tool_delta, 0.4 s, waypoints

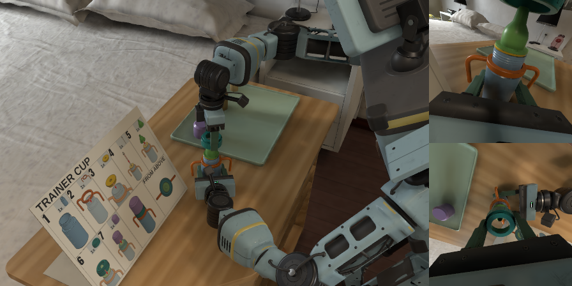R -5 823 1001, -1 100 1, 21 1 -98, 57. L -7 948 1010, -12 18 98, 99 0 12, 59. Base. Camera 996, 0 64 77, 100 0 0

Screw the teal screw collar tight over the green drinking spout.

R500499535500500498490 L499500500500500500490 B500500500
